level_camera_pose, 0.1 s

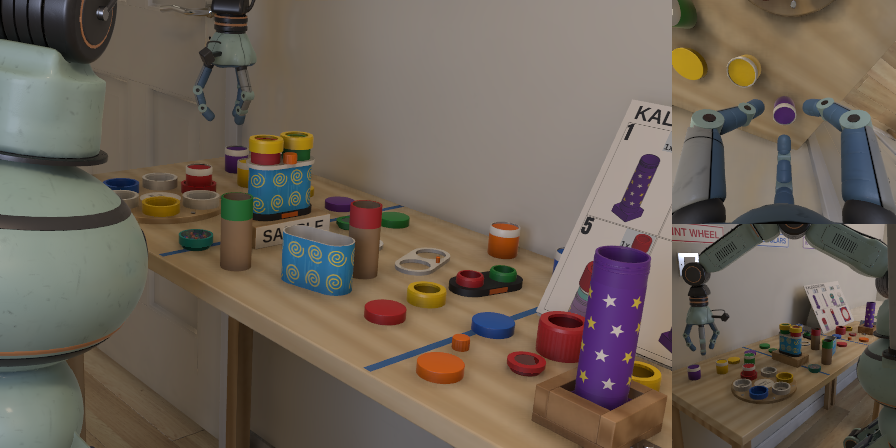R -179 333 1688, 0 100 1, -63 -1 77, 51, tips 0 -34 147, 29 16 147, -29 17 147. Base. Camera 451, 2 30 95, 100 -6 0
R455583672500600501437499577051t500500500i500500500m500500500 B500500500

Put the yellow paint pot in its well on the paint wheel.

R456584671500600501437499577053t500497500i502502500m497501500
